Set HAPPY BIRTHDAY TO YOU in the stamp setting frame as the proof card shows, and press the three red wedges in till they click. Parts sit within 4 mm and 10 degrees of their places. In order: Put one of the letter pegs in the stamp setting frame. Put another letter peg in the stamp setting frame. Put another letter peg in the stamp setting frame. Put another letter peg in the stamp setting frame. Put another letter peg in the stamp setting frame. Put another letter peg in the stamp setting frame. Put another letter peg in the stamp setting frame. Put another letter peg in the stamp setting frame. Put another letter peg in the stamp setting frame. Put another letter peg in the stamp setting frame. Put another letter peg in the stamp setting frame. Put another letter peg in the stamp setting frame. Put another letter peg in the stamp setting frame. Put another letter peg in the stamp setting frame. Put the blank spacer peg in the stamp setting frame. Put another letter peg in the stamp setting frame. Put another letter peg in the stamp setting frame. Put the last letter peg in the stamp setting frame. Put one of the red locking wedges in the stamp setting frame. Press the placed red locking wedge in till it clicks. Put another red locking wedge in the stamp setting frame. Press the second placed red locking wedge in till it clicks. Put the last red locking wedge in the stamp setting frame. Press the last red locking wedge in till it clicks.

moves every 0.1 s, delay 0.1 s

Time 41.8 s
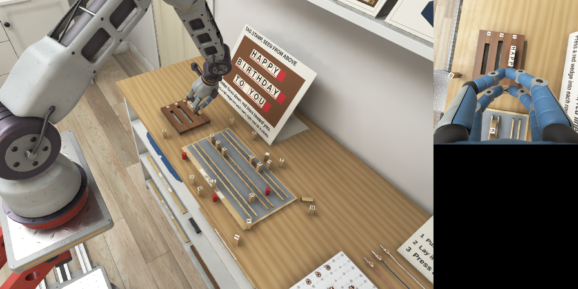C546 R478681488473590535580501560000t518495645i518505645m482511646r482488646e460548425

R494509514501507499500
R499513505
R499516501
R500514500500500500500
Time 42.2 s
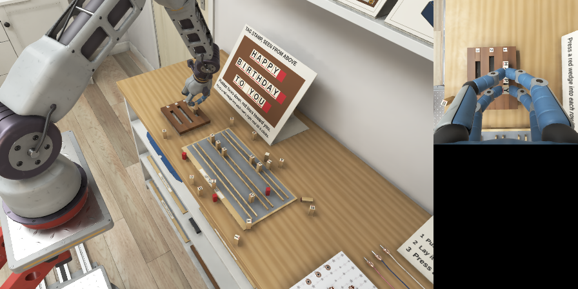C546 R476685493477590537585500552000t518495645i518505645m482511646r482488646e459552428

R500509500
hold
hold
hold
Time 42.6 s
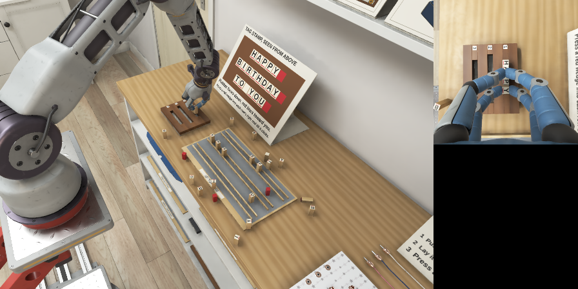C546 R476689493477590537585500552000t518495645i518505645m482511646r482488646e459553429

R501501500
R502503501
R501506501
R500507500
R499508501
